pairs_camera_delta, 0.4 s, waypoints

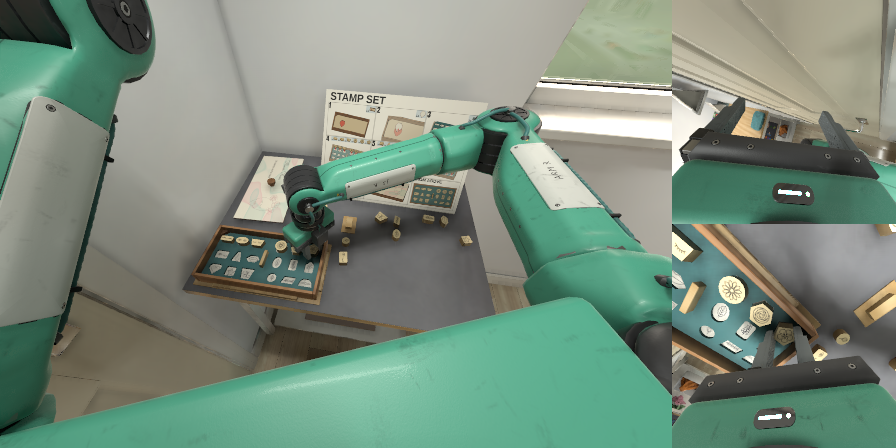R -59 65 607, 0 61 79, 72 -55 43, 28. L -328 -160 -141, -66 75 8, 0 -11 99, 110. Base. Head -12 52. Camera 558, 0 -61 -79

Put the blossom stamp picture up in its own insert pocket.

R: position x=+0 y=+2 z=+3 rotation rx=-0.8 ry=+0.1 rz=+0.1 grip=-6 | L: position x=+0 y=+1 z=+0 rotation rx=-0.3 ry=+0.3 rz=-0.2 | base forward=+0 left=+0 turn_left=+0.0
